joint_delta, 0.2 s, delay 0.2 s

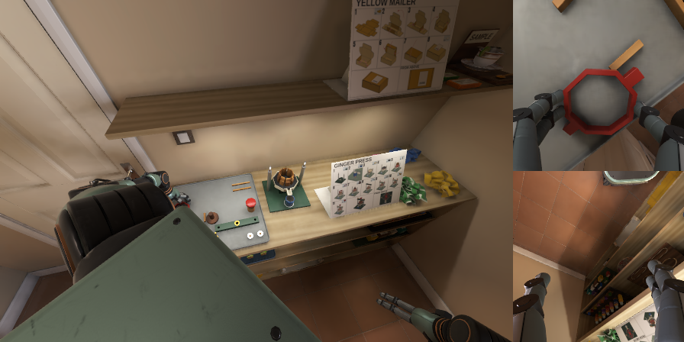R joints -8 10 119 9 -96 -85, 420 -269 1036, 25 0 -97, 0 100 0, 126, tips 0 -75 146, 12 74 147, -12 74 147. L joints -25 57 52 87 -54 -37, 193 667 887, 3 -10 -99, -99 -16 -1, 89, tips 0 55 146, 12 -52 147, -12 -51 147. Torso joints 945. Base. Head 41 48. Camera 111 54 1705, 50 44 -74, 66 -75 0

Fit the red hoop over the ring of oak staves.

R500500500500500500500 L460528538529511522485t500486500i500511500m500512500 B500500500 E499500
